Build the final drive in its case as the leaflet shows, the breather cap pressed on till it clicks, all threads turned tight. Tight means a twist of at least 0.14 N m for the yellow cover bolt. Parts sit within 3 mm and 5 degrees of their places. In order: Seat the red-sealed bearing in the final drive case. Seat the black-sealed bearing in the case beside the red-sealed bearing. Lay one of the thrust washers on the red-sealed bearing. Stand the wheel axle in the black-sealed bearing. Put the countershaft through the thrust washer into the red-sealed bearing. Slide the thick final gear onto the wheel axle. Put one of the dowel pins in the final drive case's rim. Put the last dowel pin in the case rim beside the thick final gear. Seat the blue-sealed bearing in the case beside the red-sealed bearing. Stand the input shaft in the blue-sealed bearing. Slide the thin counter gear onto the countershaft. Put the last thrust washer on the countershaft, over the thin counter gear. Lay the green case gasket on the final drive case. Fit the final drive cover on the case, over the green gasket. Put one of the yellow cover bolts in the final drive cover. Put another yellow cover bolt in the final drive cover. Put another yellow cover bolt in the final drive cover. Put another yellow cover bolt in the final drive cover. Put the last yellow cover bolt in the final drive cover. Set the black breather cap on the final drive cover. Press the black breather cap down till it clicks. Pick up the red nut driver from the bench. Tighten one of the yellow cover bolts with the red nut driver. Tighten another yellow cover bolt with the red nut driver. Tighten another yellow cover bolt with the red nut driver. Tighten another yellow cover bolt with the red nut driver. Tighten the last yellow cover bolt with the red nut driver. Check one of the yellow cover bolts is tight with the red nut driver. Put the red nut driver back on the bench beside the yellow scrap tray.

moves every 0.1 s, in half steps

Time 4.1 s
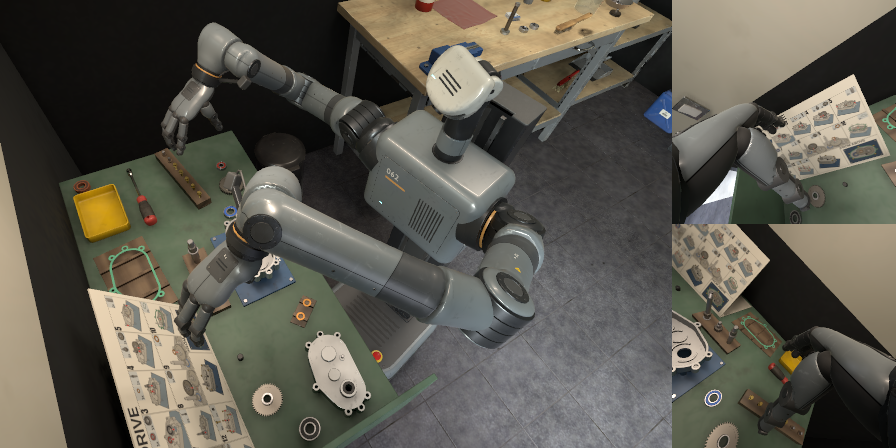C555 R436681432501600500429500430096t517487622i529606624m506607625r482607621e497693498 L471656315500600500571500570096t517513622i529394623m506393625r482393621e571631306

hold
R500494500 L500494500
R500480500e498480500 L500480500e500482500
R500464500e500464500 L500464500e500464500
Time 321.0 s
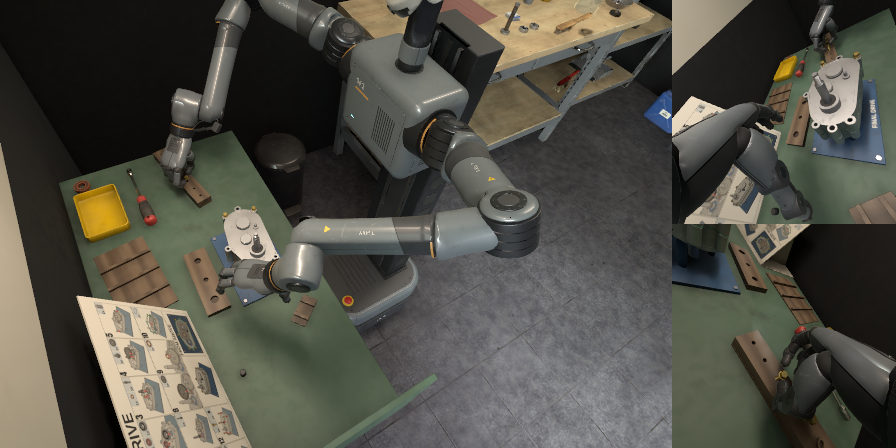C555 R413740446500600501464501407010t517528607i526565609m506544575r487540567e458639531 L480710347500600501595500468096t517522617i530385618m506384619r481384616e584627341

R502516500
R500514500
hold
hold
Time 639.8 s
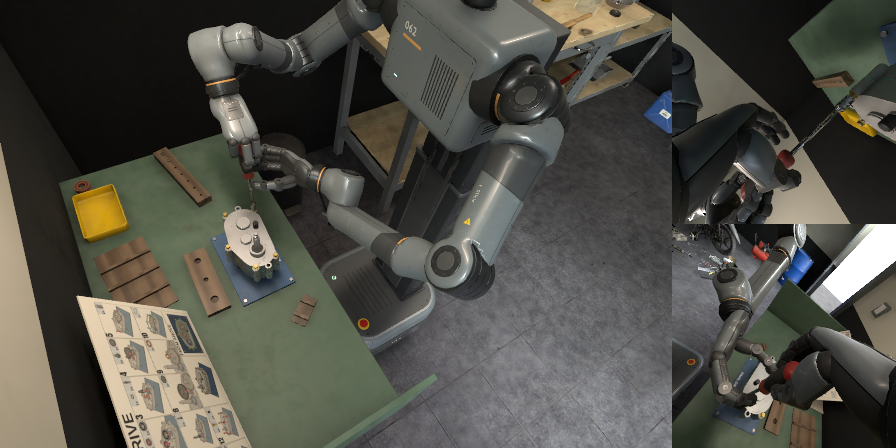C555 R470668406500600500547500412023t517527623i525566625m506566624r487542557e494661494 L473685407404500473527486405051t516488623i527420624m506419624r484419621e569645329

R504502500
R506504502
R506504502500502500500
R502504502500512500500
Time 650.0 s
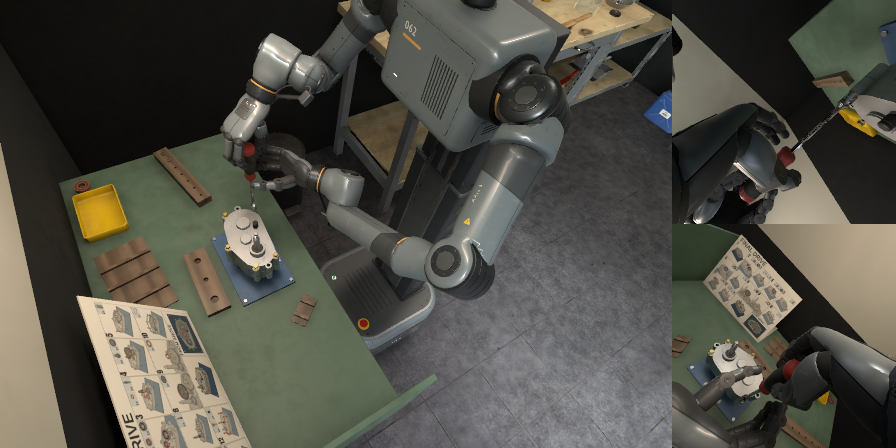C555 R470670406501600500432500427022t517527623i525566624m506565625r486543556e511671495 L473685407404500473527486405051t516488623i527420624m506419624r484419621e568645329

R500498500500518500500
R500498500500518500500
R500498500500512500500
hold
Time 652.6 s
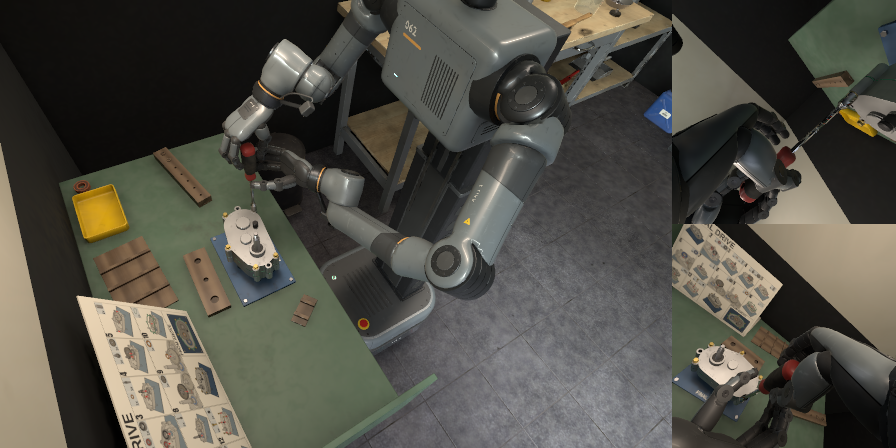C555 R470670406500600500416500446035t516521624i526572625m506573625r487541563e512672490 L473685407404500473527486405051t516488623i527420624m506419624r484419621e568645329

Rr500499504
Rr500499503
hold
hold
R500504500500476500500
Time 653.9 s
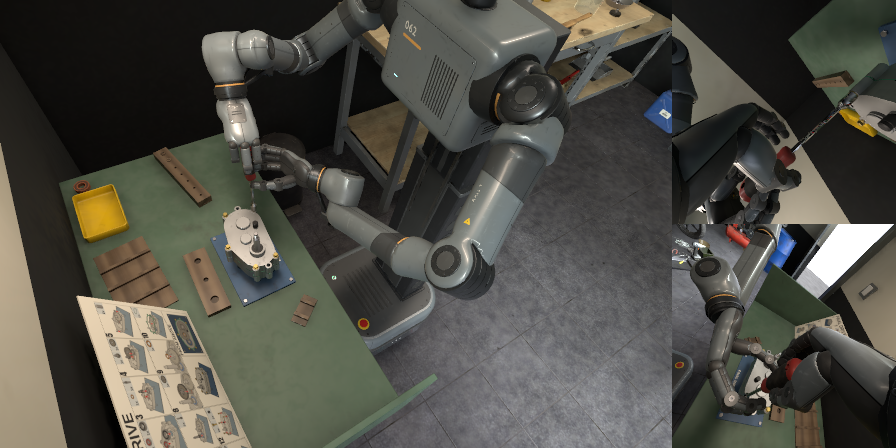C555 R471671407500600500540500408035t516521624i526572625m506572625r487540567e496661497 L473685407404500473527486405051t516488623i527420624m506419624r484419621e568645329

R500498500500390500500e416428470
R498496500500410500500e423416484
R498496502500436498500t500503500i500496500m500497500e440424492
R500498504500466498500t500509500i499491500m500492500
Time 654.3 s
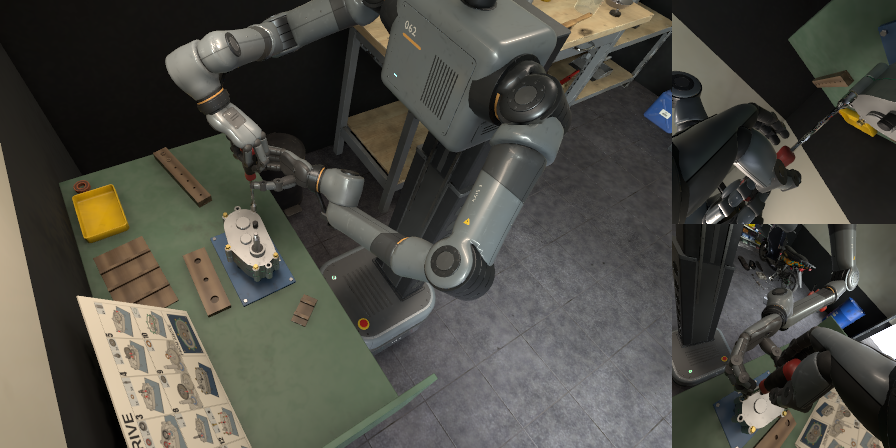C555 R470671407500600500589500454034t516521624i526571625m506572624r487540567e480646493 L473685407404500472527486405051t516488623i527420624m506419624r484419621e568645329

Rt500512500i499489500m500488500
Rt500505500i500496500m500493500
R500500500t502514496i500494497m500496497r500500499
Rt504529490i499488495m500491494r500500497
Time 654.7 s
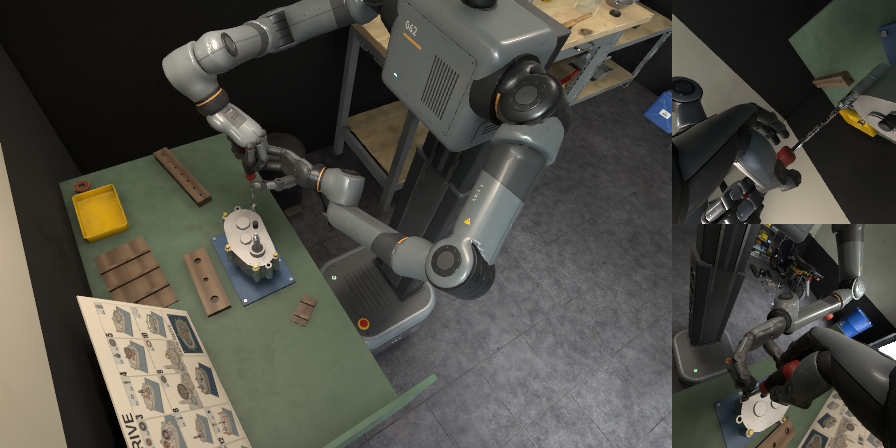C555 R470670407500600500591500458026t516524624i525566625m506567625r487540567e480644492 L473685407404500473527486405051t516488623i527420624m506419624r484419621e568645329

Rt505538484i499482493m500485492
Rm500483493r500500497
Rt505535485i498479493m500481492r500500497
Rr500500497
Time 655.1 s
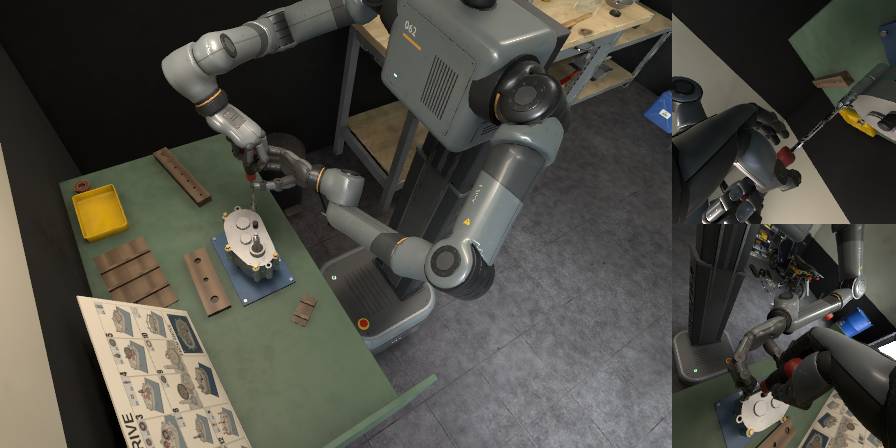C555 R470671407500600500591500458023t516527623i525566625m506568624r487540563e480644492 L473685407404500473527486405051t516488623i527420624m506419624r484419621e568645329

Rr500500497
R500500500500502500500
R500500500500512500500r500500497
R500498500500522500500
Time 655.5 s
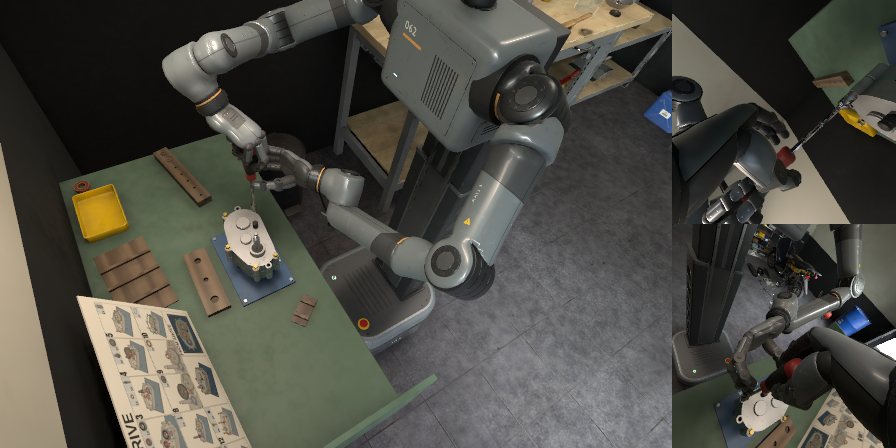C555 R470671407501600500589499454023t516527623i525566625m506568624r487540560e480645493 L473685407404500473527486405051t516488623i527420624m506419624r484419621e568645329

R500498500500526500500e506500525
R500498500500526500500i498480493r500501499
R502498500500516500500
hold
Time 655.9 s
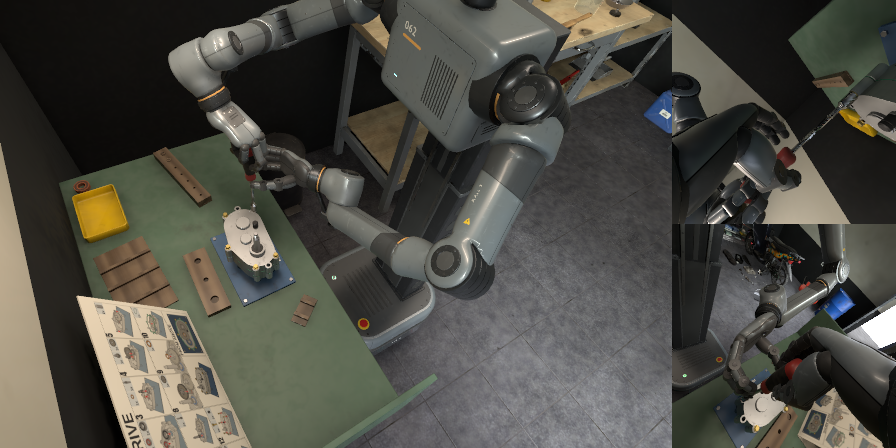C555 R470671407501600500580499440023t514527623i525565625m506568624r487541558e481645497 L473685407404500473527485405051t516488623i527420624m506419624r484419621e568645329

Rt508536485r500501499
hold
R500498500500502500500
R500498502500510500500
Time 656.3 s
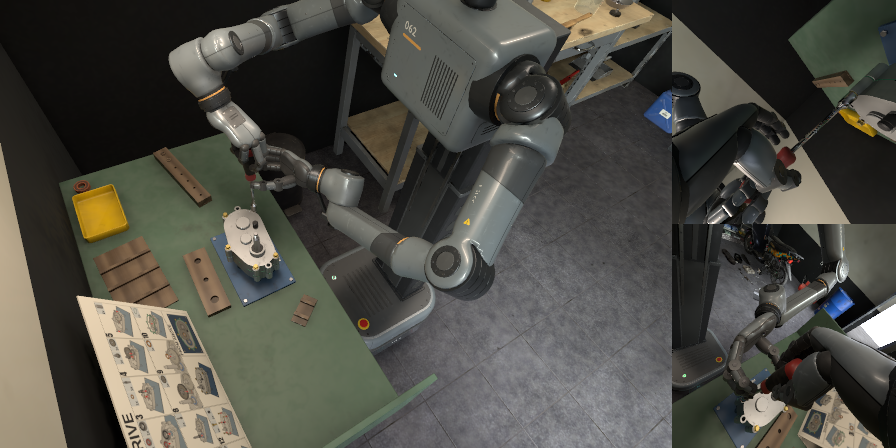C555 R470671407501600500580499440023t514527623i525566625m506568624r487542557e481645497 L473685407404500473527486405051t516488623i527420624m506419624r484419621e568645329

R500498500500516502500
hold
R502498500498504500500
hold
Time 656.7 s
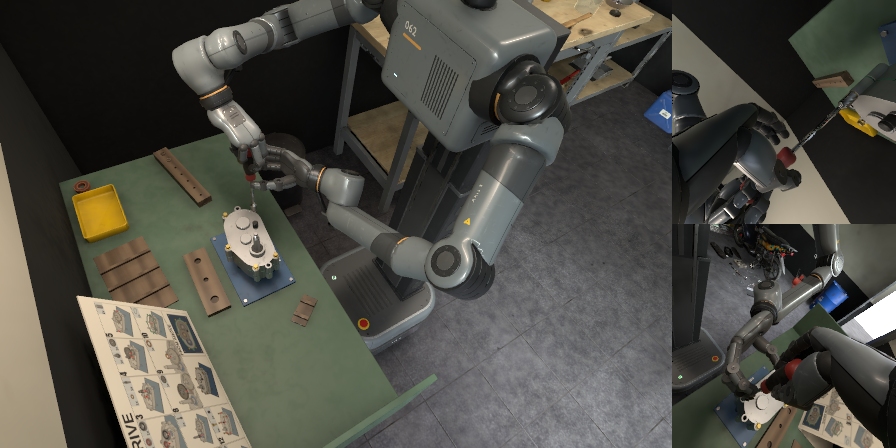C555 R470671407500600500576500435023t514527623i525565625m506568624r487542557e482646499 L473685407404500473527486405051t516488623i527420624m506419624r484419621e568645329

Rt509536485r500501500
Rt507528490i499485495m500486494
Rt502510498i500495499m500495499
Rt499500500i500501500m500501500r500499500
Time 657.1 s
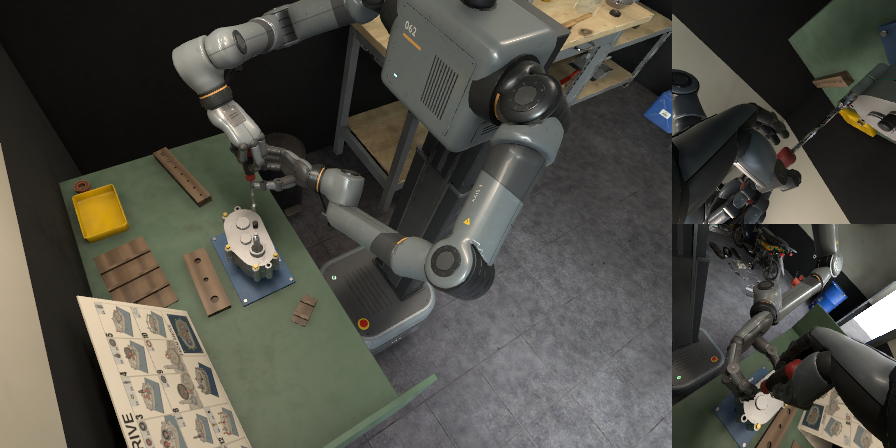C555 R470671407501600500576499435022t515528623i525565625m506567624r486543557e482646499 L473685407404500473527486405051t516488623i527420624m506419624r484419621e568645329

Rt499497500i500502500
R500500500t500498500i500502500m500503500
Rt500498500i500502500m500502500
Rt501495500i500505500m500505500r500500502
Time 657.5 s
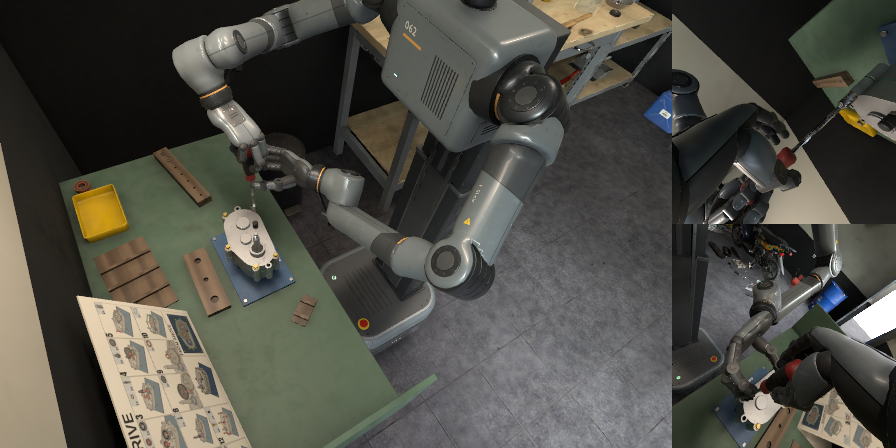C555 R470671407500600499575499434030t514524623i525568625m506571625r487542557e482646499 L473685407404500473527486405051t516488623i527420624m506419624r484419621e568645329

Rt502495500i501505500m500505500r500499505
Rt502497500m500503500r500499505
Rt502500500i500501500m500499500r500499506
Rm500497500r500500505
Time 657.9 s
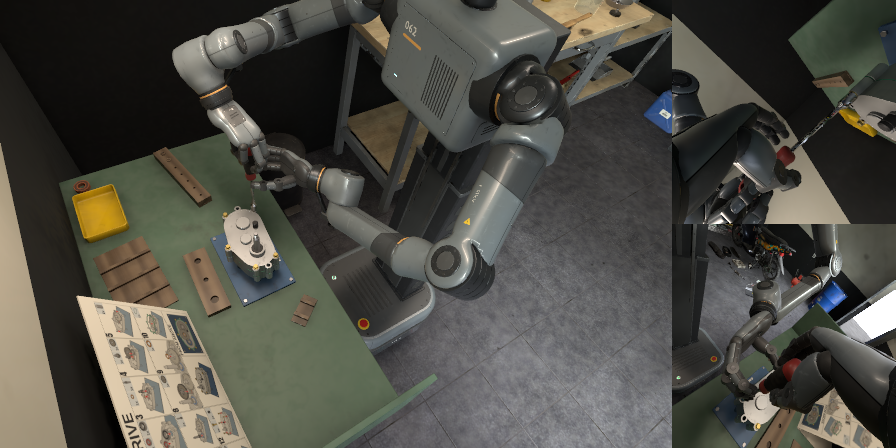C555 R470671407500600499575499434037t516520623i526573625m506574625r487540563e482646499 L473685407404500473527486405051t516488623i527420624m506419624r484419621e568645329

Rr500500504
Rt501501500
Rr500500501
hold
Rt500502500i500497500m500497500
Rt500508500i499491500m500492500
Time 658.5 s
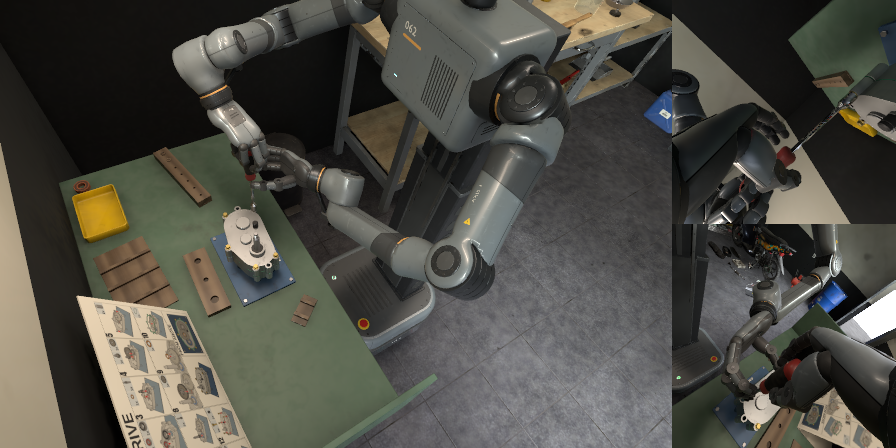C555 R470671407500600499575499434033t517522623i526571625m506571625r487540566e482646499 L473685407404500473527486405051t516488623i527420624m506419624r484419621e568645329

Rt500511500i499488500m500488500
Rt500508500i499494500m500495500
Rt501510497i500496498m500497498r500500499
Rt502522493i499492496m500493495r500500497
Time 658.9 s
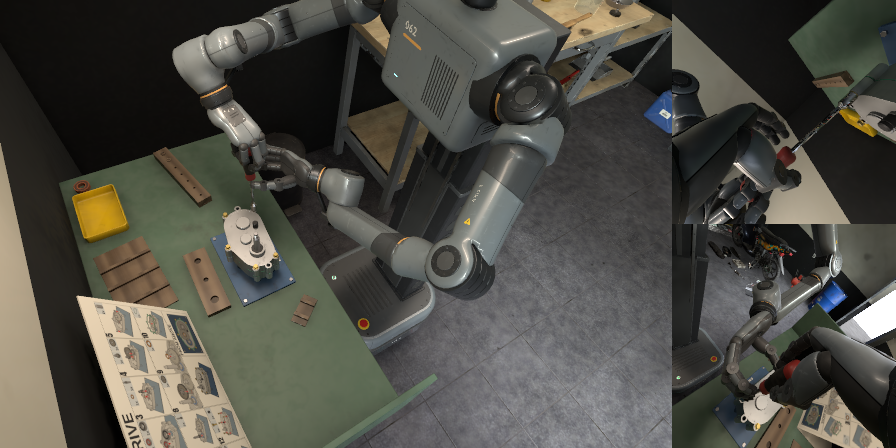C555 R470670407500600499575499434027t517524624i525567625m506567625r487540566e482646499 L473685407404500473527486405051t516488623i527420624m506419624r484419621e568645329

Rt503530489i499487495m500487494
R500498500t503528490r500500497 L500498500
R500494500i499485496m500485495r500500497 L500496500
R502492500m500485494 L500492500
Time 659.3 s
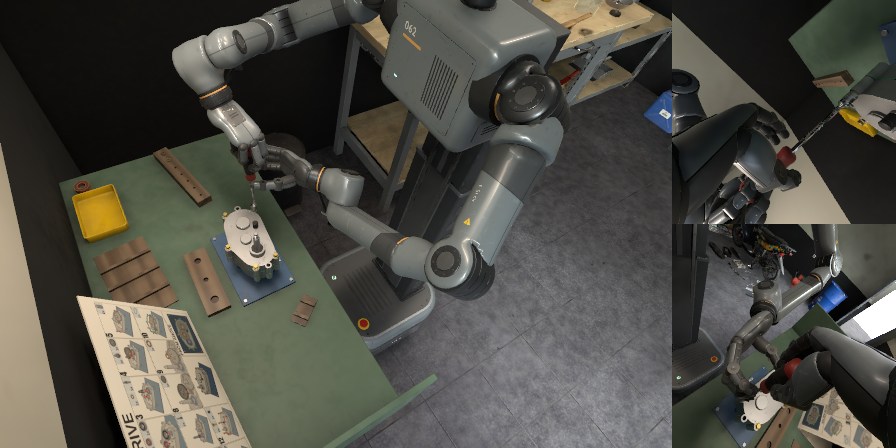C555 R470670407501600500575499434025t517526623i525567625m506568625r487541562e482646499 L473684407404500472527485405051t516488623i527420624m506419624r484419621e568645329

R502488500r500500497 L502490500
R500484500 L502488500e496490496
R500482500r500501497 L502486500
R502482502502500500500 L500482500
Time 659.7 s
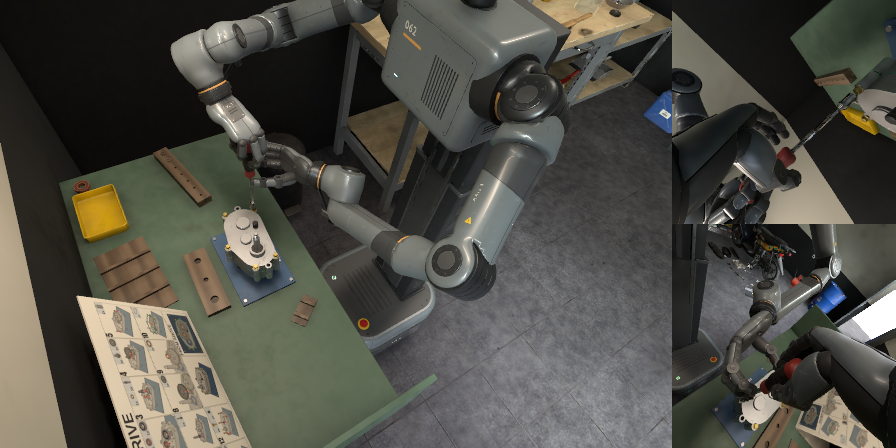C555 R470667407500600499575499434025t517526623i525567625m506568625r487541559e481645498 L473681407404500472527485405052t516488623i527420624m506419624r484419621e568643328

R502480502 L500478500
R500476500i499485495r500501498 L500476502
R500474500 L500476500
R500478500 L502478500
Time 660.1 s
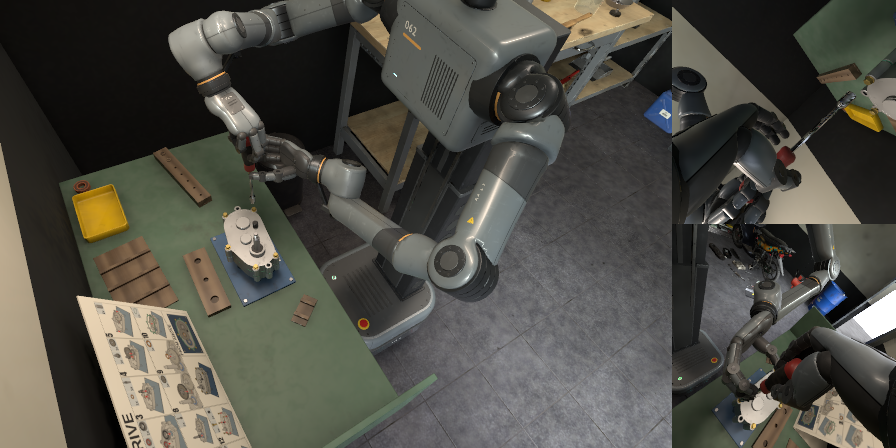C555 R470662407500600500575500434025t517526623i525567625m506567625r487542557e480643498 L473676407404500473527486405052t516488623i527420624m506419624r484419621e568642327

R500482500 L502484500
R500488500 L500488500
R500492500 L500494500
hold
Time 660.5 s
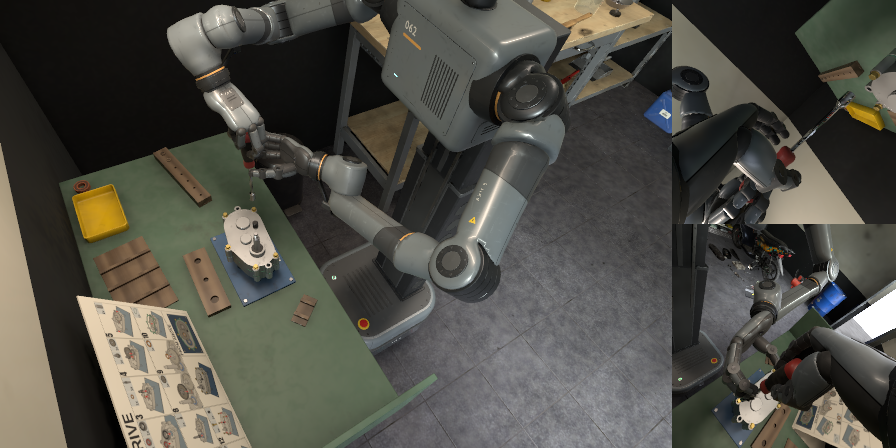C555 R470660407500600500575500434025t517526623i525567625m506567625r486542556e479642497 L473674407404500473527485405052t516488623i527420624m506419624r484419621e568641326

hold
hold
R501500488500496500500 L499498488
R498500472500492500500 L496498472
R495498456500488500500 L495500456e514474479
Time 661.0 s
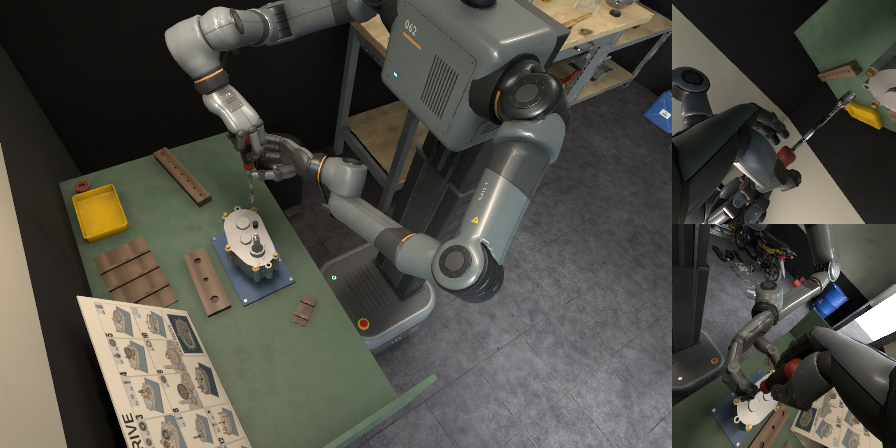C555 R470660404501600500577500437025t517526623i525567625m506567625r486542556e478642494 L473674405404500473527485405052t516488623i527420624m506419624r484419621e570639325

R494498445500484500500 L494500443e518470475
R495498439498482500500 L493500439
R495498439498482500500 L493500439
R494498441500482502500 L493498439
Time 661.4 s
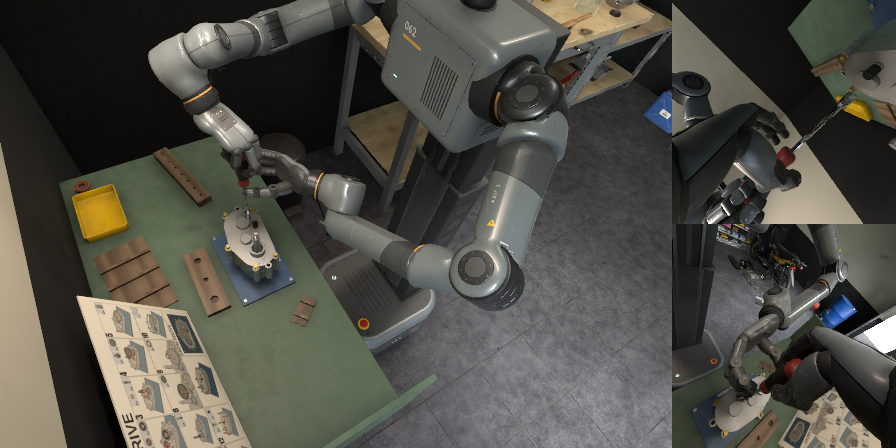C555 R469660391501600500585499447025t517526623i525567625m506567625r486542556e475639480 L471674392404500473527486405052t516488623i527420624m506419624r484419621e575633320

R494498443500482502500 L492498441
R494498441498482502500 L492498441
R494498441498482500500 L493500439
R494498441500482500500 L495504439
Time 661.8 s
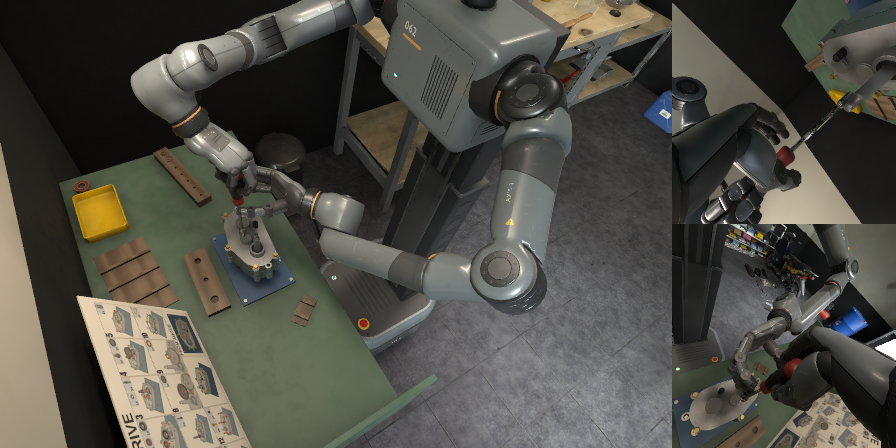C555 R467660379501600500591499460025t517526623i525567625m506567625r486542556e474635464 L470674379404500473527486405052t516488623i527420624m506419624r484419621e579627316

R498498442498482502500 L498508442
R512502447498482502500 L512514447e513470489
R527506456500484500500 L528516454
R534510468500486500500 L535520467
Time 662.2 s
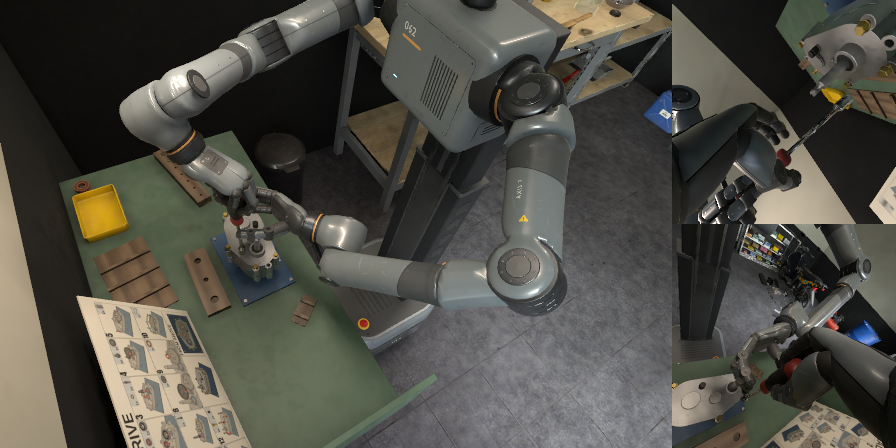C555 R470661367501600500596499472025t517526623i525567625m506567625r486542556e476630450 L472677367404500473527486405052t516488623i527420624m506419624r484419621e583621314

R534512478498488502500 L534520478
R525514490498490502500 L525522490
R516516497500492500500 L514522497
R508516503500494500500 L508522503
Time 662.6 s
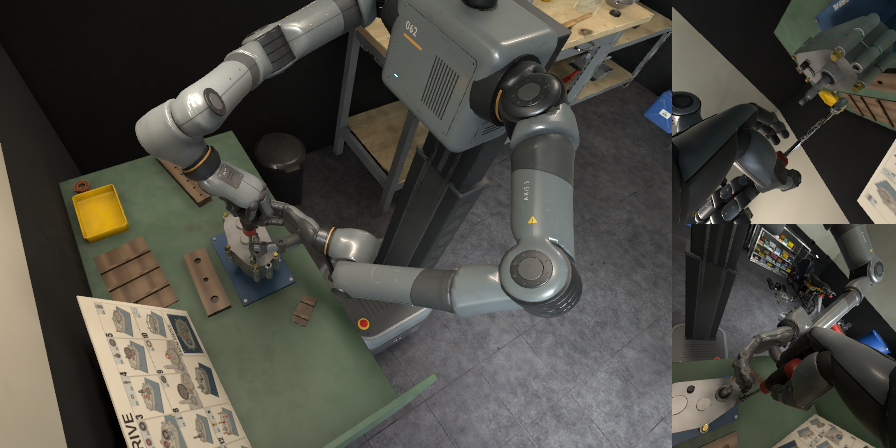C555 R476664364501600500598499480025t517526623i525567625m506567625r486542556e478631447 L478682364404500473527486405052t516488623i527420624m506419624r484419621e586621313

R506516504498496500500 L506520504
L506512502
R502502502500498500500
R502498500
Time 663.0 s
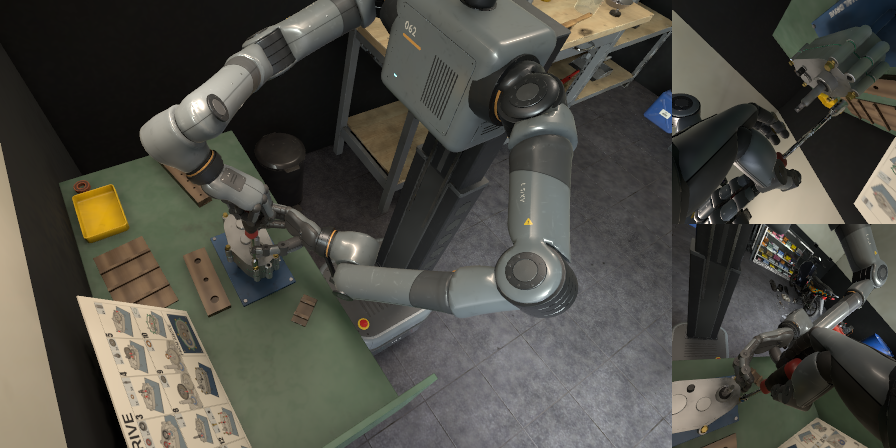C555 R476666365501600499598499482025t517526623i525567625m506567625r486542556e479632448 L479684364404500473527486405052t516488623i527420624m506419624r484419621e586623314

hold
R500500500
R498504500
R500506502
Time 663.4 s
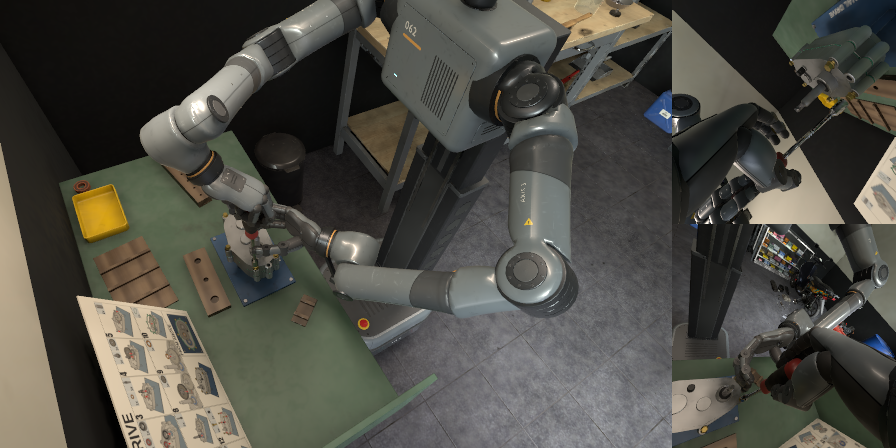C555 R476667364501600499598499483025t517526623i525567625m506567625r486542556e479632447 L479684364404500473527486405052t516488623i527420624m506419624r484419621e586623314

R500506502500500498500 L500500502
R500504500
R502502500
R502502500
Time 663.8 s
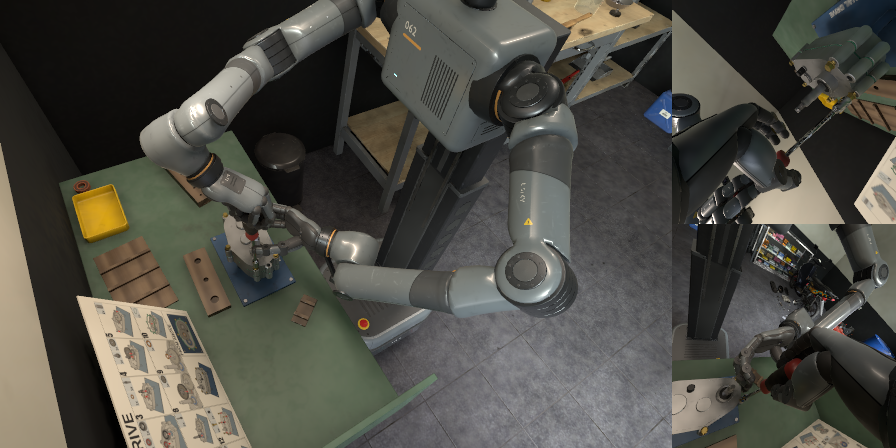C555 R476668364502600499598498483025t517526623i525567625m506567625r486542556e479632447 L479684365404500473527486405052t516488623i527420624m506419624r484419621e586623314

R500504500
R500504500500504500500
R500508502502522500500t503523492i499487496r500501500
R498510502502542500500
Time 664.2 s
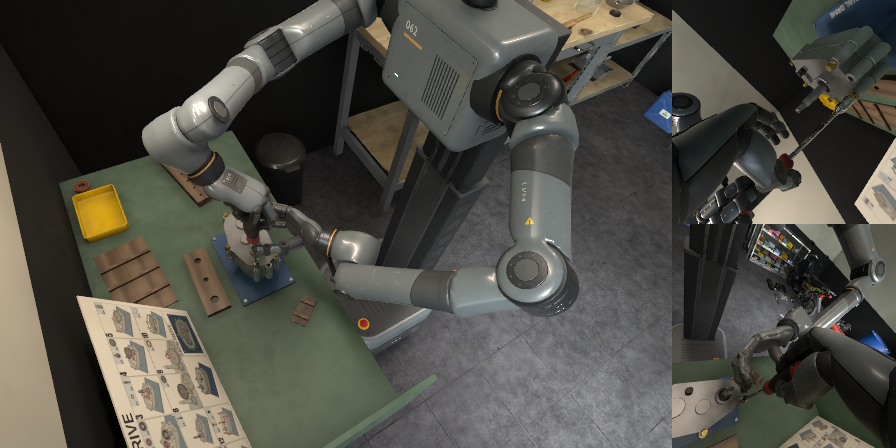C555 R477667365501600500597499476012t515535620i524556621m506572625r486543557e479633449 L479684365404500473527486405052t516488623i527420624m506419624r484419621e586623314

R498510500500552500500t504518494i500496499m500480494
R500502498498554500500t501513495i500497499m500486495
R502498500498554500500t502510496i499493498m500494499 L500498500
R504498502498554500500t502511496
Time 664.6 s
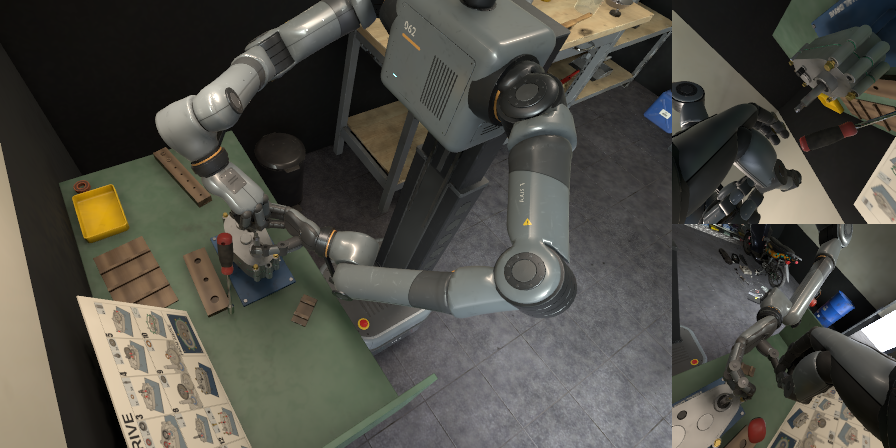C555 R476669364501600500580499440000t518545618i524555622m506553620r486543556e479640459 L479684365404500473527486405052t517488623i527420624m506419624r484419621e586623314

R504500500498544500500t499489505i500504503m500507505r500497510
R500500500t500497503i500503502m500504503r500497509
R498500500500504500500t499490504i500504502m500507504r500499506
Rr500500503
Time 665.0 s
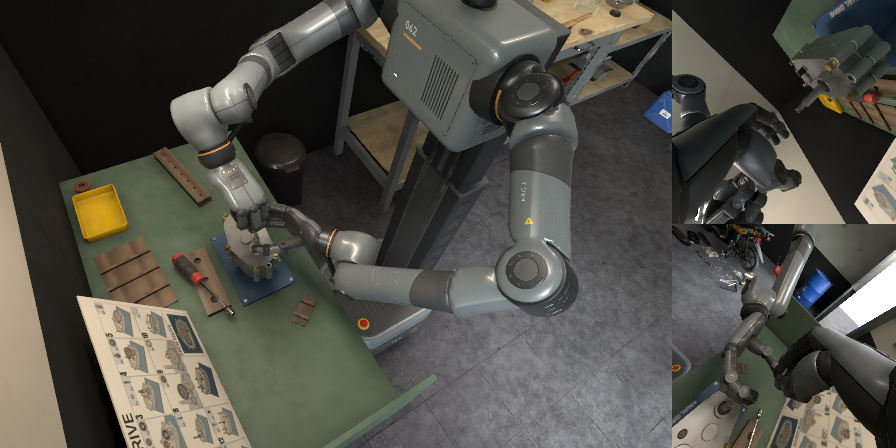C555 R477669364501600499566499425001t517540622i525558624m506557623r487540565e479643464 L479684365404500473527485405052t517488623i527420624m506419624r484419621e586623314

Rr500500502
R502500500
hold
hold
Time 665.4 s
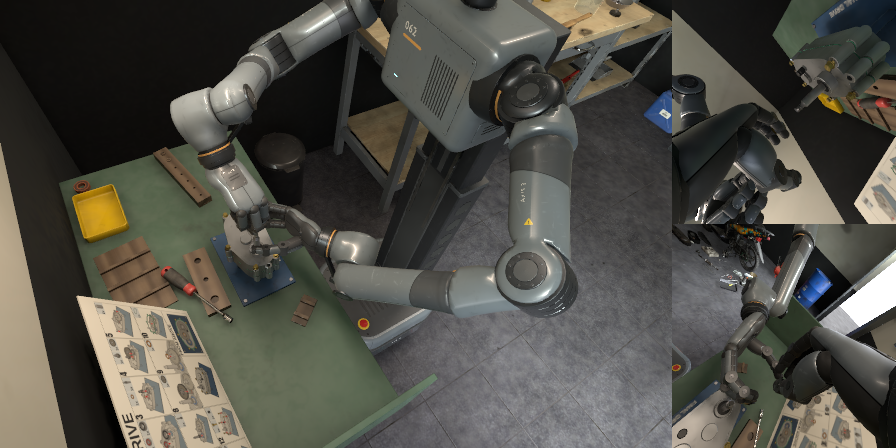C555 R477669364501600499566499425008t516535623i525559624m506560625r487540567e479643464 L479684365404500473527486405052t517488623i527420624m506419624r484419621e586623314

hold
hold
hold
R500498502
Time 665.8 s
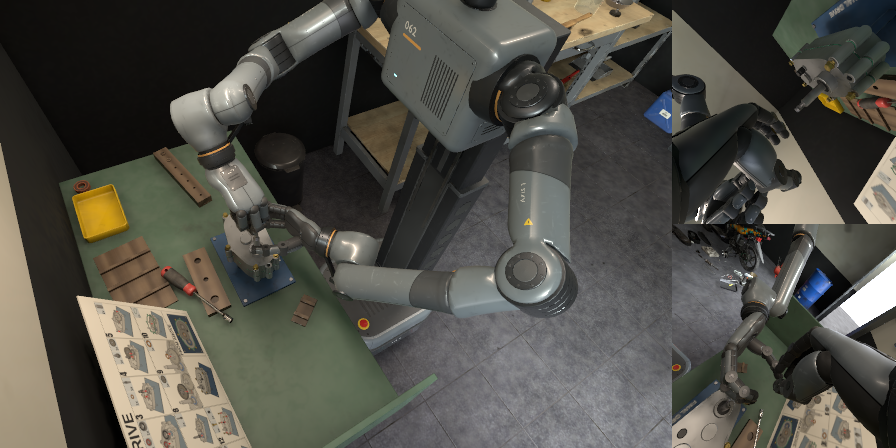C555 R477669364501600499567499425008t516535623i525559624m506560625r487540567e479643464 L479684364404500473527486405052t517488623i527420624m506419624r484419621e586623314

hold
hold
B505500508
B515500525
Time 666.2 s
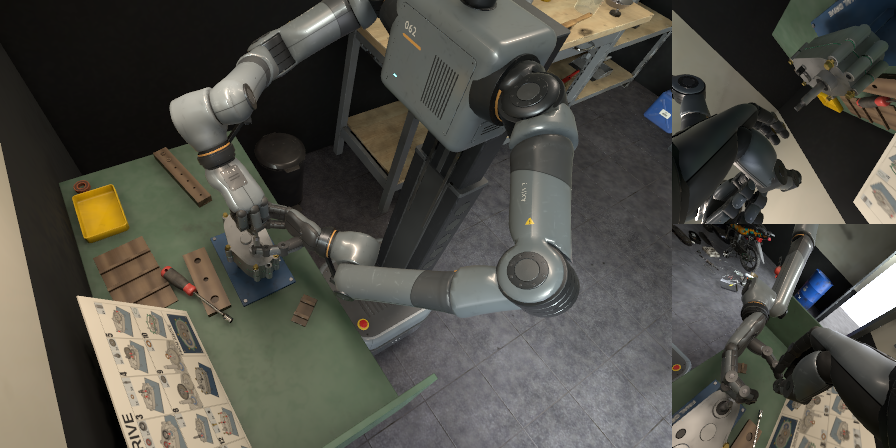C555 R477668363500600499568499426008t516535623i525559624m506560625r487540567e478643463 L479684363404499471529485405052t517488623i527420624m506419624r484419621e586623313

R498502496 L498502496 B525501542
B528501548
R497506488 B524501540
B514500523
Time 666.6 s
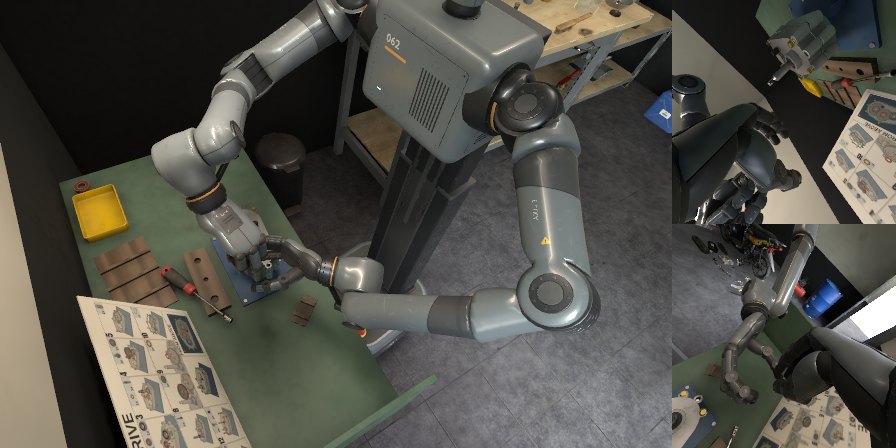C555 R478670341501600500576499435008t516535623i525559624m506560625r487540567e468643443 L480685342409500459540486410052t517488623i527420624m506419624r484419621e593623308

hold
R509492519
R507492519 L507492517
hold
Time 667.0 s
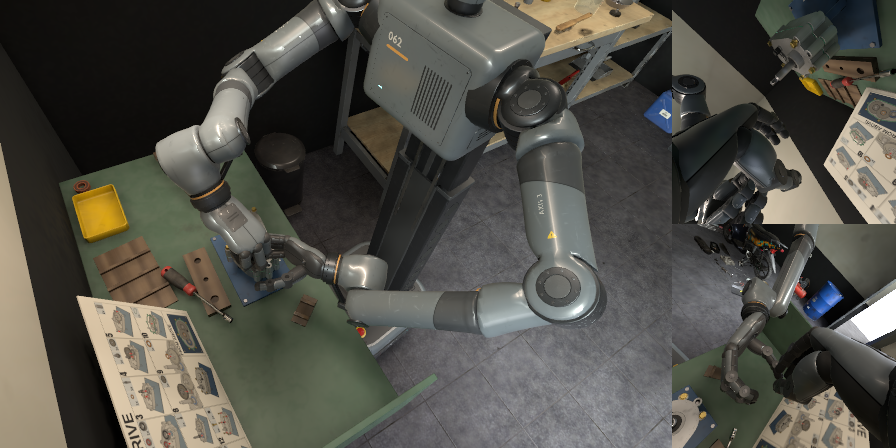C555 R479668344500600498577499436008t516535623i525559624m506560625r487540567e467643441 L481684344409499459540485410052t517488623i527420624m506419624r484419621e594623308

hold
hold
hold
hold
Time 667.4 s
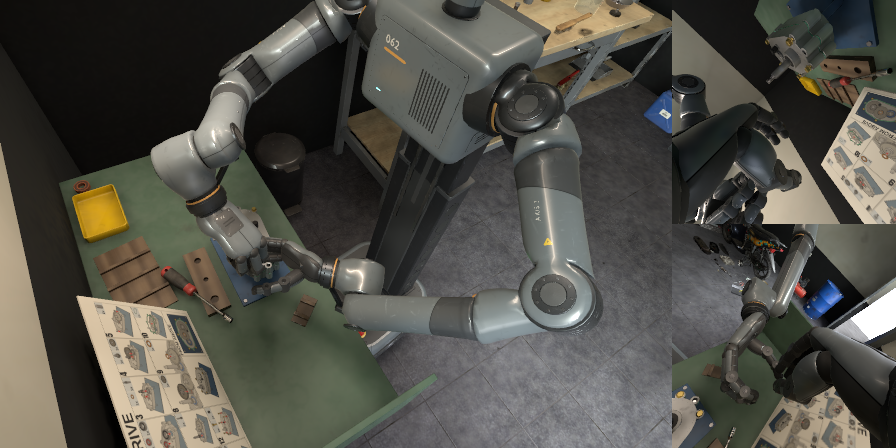C555 R478669342501600499576499435008t516535623i525559624m506560625r487540567e467643441 L480685342409500459540486410052t517488623i527420624m506419624r484419621e593623308

hold
hold
hold
hold
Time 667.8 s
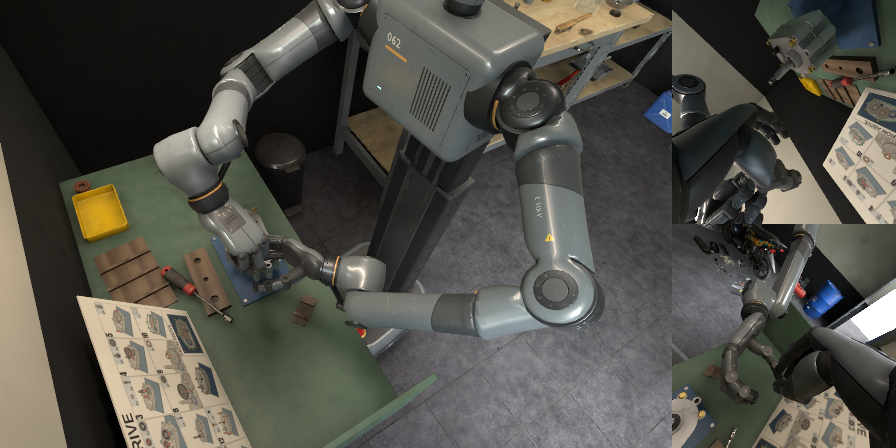C555 R479669343501600499576499435008t516535623i525559624m506560625r487540567e467643441 L481684343409500459540486410052t517488623i527420624m506419624r484419621e594623308

hold
Rt500498501i500503501
Rt500488502i501514503m500507501r500499505
Rt500472502i502527503m500521503r500502526
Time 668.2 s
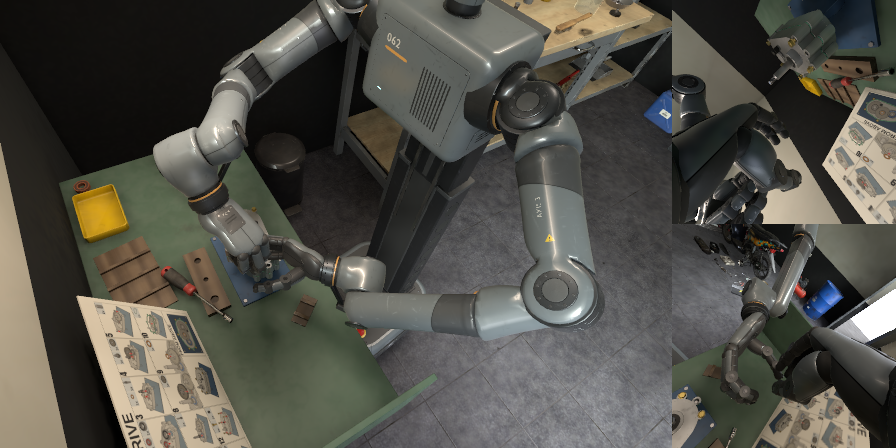C555 R479669343501600499576499436020t516529625i525567627m506563625r487539570e467643441 L481684343409500459540485410052t517488623i527420624m506419624r484419621e594623308

Rt500461499i504538499m500534502r498529550
Rt501466497i503530497m500535500r496557549
Rt501477496i502520496m500524498r495558529
Ri501509497m500516497r496542505
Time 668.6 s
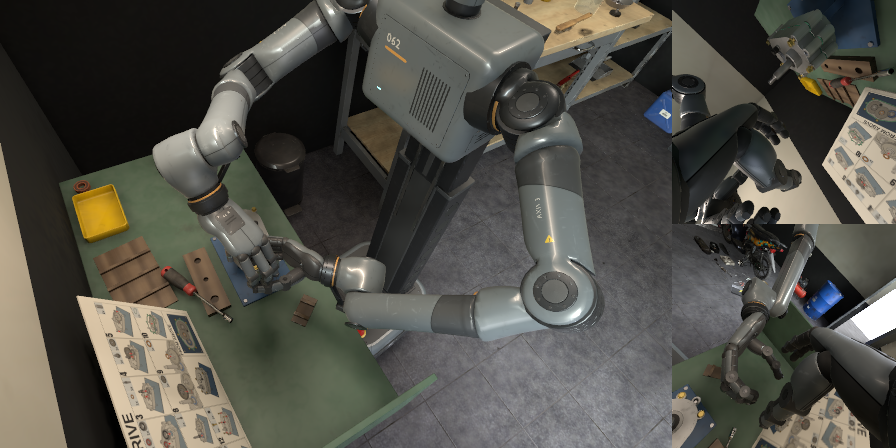C555 R478669342501600499576499436095t517490623i529603624m506601626r483594623e467643441 L481684343409500459540486410052t517488623i527420624m506419624r484419621e594623308

hold
Rr499509498
Rt500499500i500501500
hold
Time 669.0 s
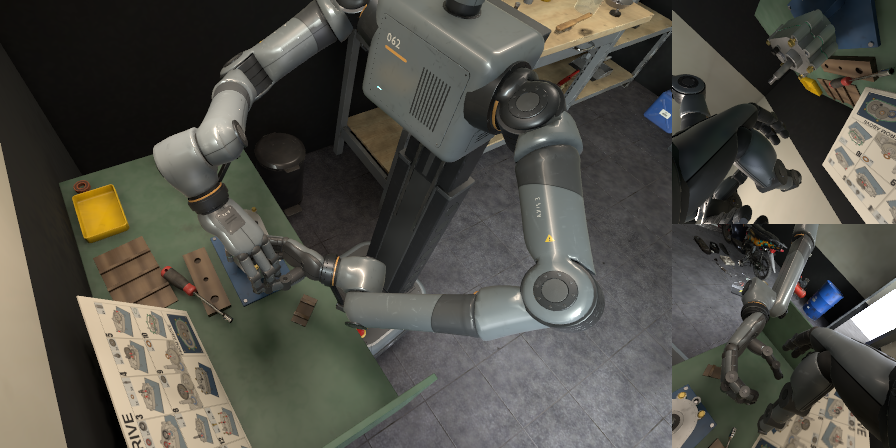C555 R479669343501600499576499436096t517487622i529606623m506607625r482607621e467643441 L481684343409500459540486410052t517488623i527420624m506419624r484419621e594623308

hold
hold
L502502500504500498500t500499500r500503500
Rt500503501i499493501m500497500r500497500 L504504498508498497500t501492500i500504500m500501500
R496506502500504500500t500509502i499488501m500492500r501492500 L504506494515496493500t500497500i500502500m500502500r500502500
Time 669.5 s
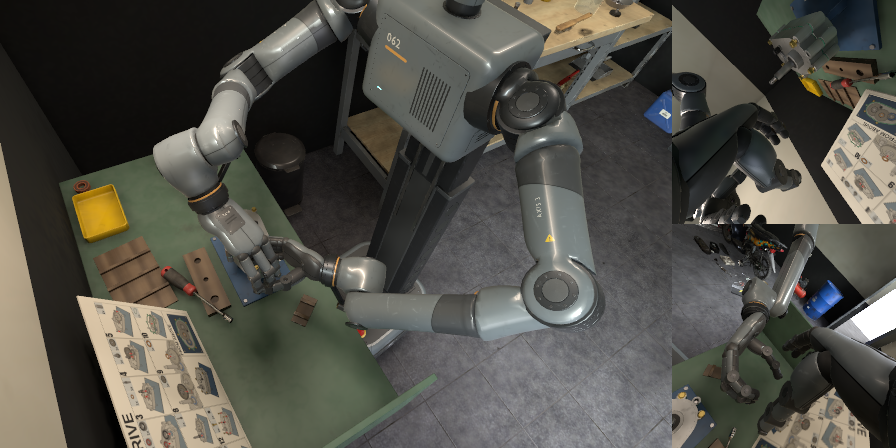C555 R479669343501600499576499436096t517487622i529604624m506607625r482606621e467643441 L481685343409502459541488410050t517486624i527420624m506419624r485421621e594623308

R490514503500510500500t500513502i499485501m500488500r501488500 L507508492521496492500t500494500i500503500r500501500
R483524507502516500500t500511501i499487500m500488500r501488500 L509510493527496488500t501487498i499507499m500505500
R479530510502520498500t500511500i499488500m500488500r501488500 L511512493531494486500t500501500i500500501m500501500
R473540512502526498500t500510499i499489500m500488500r501488500 L511512491533494486500i500498500
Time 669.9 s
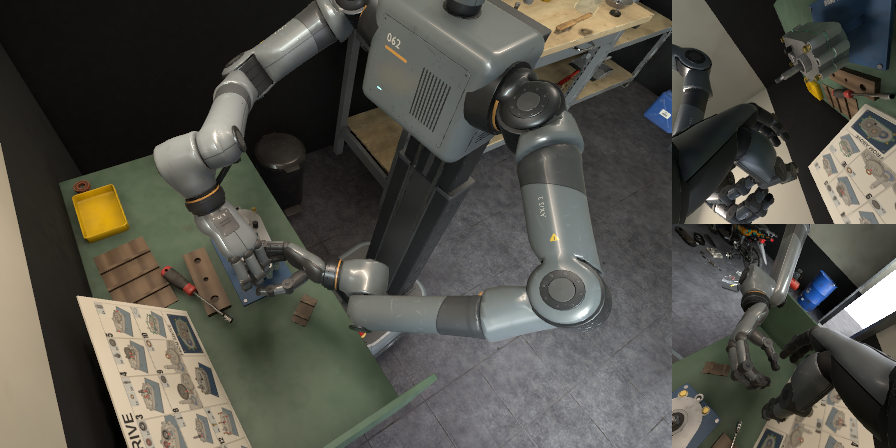C555 R475674344501600500569499427071t517502624i527587625m506592625r483592621e467646445 L483688341411518457544502410035t517476623i526426624m506423624r485421621e595621307

R467546512502532498500t499510500i500495500m500488500r501488500 L509510491533494484500
R465550513502534498500t499502500i500499500m500498500r500495500 L509510491533494484500
R465550513504536500500t500507500i500494500m500498500r500495500 L509510491533494484500
R465550515504536500500t500501500i500497500m500498500r500498500 L507510490533492484500
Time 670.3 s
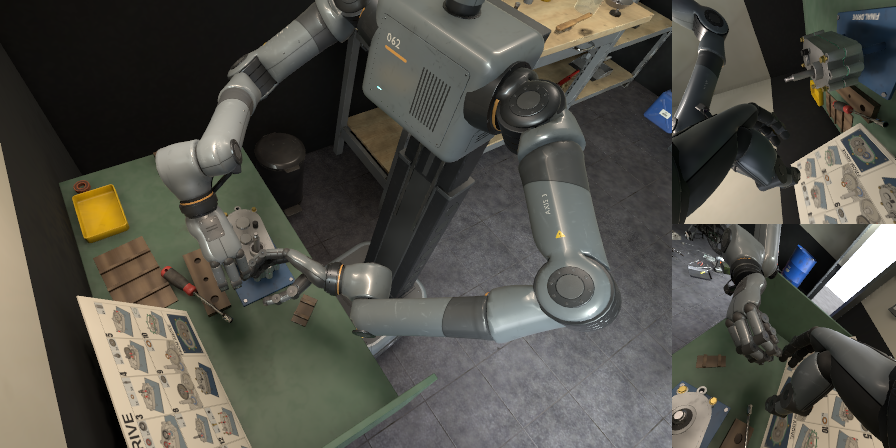C555 R468684347502600502548501412057t517509624i527581625m506584625r484582621e469651451 L485691339416538461549519415045t517484624i526422624m506422624r485421621e596618307

R463552515502536500500t500503500i500498500m500495500 L509512491533492484500
R459558515502536500500t500503500i500499500m500498500r500499500 L515520485533490484500
R459560517504536500500t501514498i499493499m500497499 L517526481531486484500
R461558517504536500500t500501500i500499500m500499500 L515524483529484482500
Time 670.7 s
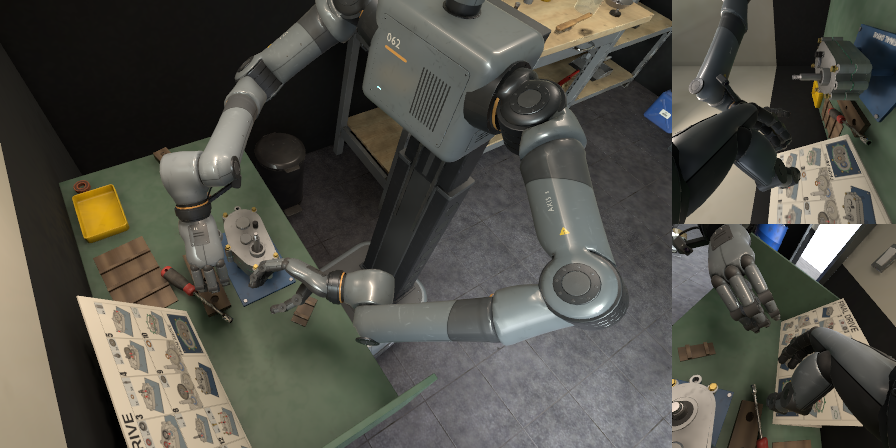C555 R459696350504600504522503403046t517516624i526576625m506580625r484580621e472655457 L488696336425557466559533426046t517484624i526422624m506422624r485422621e596616307

R461556515504536500500t500499500i500503500m500499500 L513520485529484482500
R461558515504536500500 L511516487529484482500
R459560515504536502500 L509516487527482482500
R459558515504536502500 L509518487527480482500
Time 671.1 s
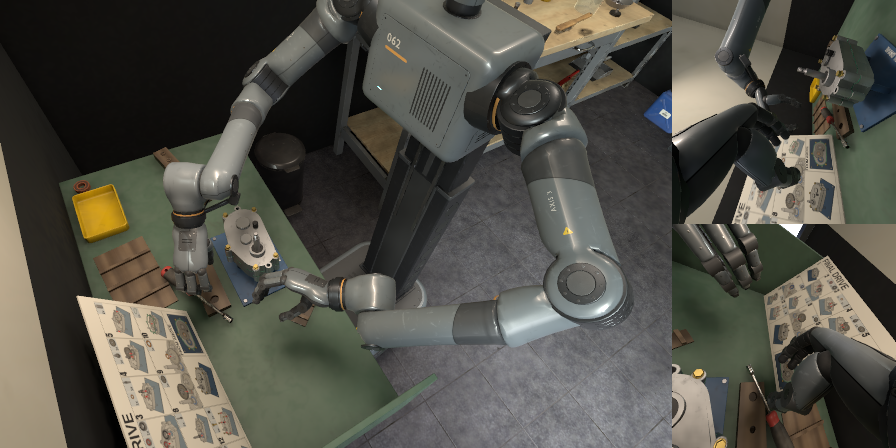C555 R450709354505600506495507400048t517515624i526579625m506579625r485579621e476659459 L491700333438573472572539443046t517484624i526422624m506422624r485422621e598615306

R461554513504536502500 L511518487525480482500e502498500
R465550513506536502500 L515524483526480480500e502498500
R467548514506536502500 L517528481526478480500e504502500
R467548512504536502500 L513522485522476480500e504502500
